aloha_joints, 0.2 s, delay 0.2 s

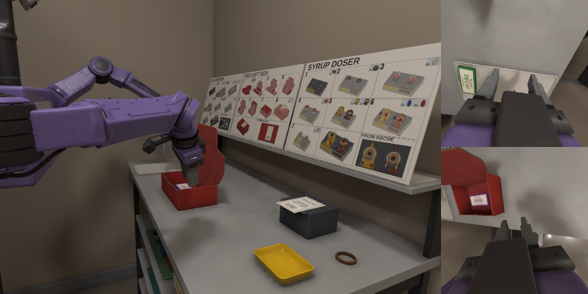R joints 95 74 88 113 -52 -78 53, 502 -241 1011, 22 43 -87, 15 -90 -41, 28. L joints 135 25 14 84 -15 -66 -59, 569 318 962, 0 -1 -100, -100 -2 0, 64. Torso joints 752. Base. Camera 311 -922 1225, 37 91 -18, 93 -38 2
[2.351, 0.441, 0.241, 1.467, -0.262, -1.156, -1.034, 0.68, 1.666, 1.294, 1.540, 1.968, -0.914, -1.369, 0.920, 0.30, 0.752, 0.000, 0.000, 0.000]

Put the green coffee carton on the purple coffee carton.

[2.042, 0.498, 0.312, 0.921, -0.153, -1.388, -1.254, 0.68, 1.666, 1.293, 1.540, 1.966, -0.913, -1.371, 0.920, 0.30, 0.752, 0.000, 0.000, 0.000]
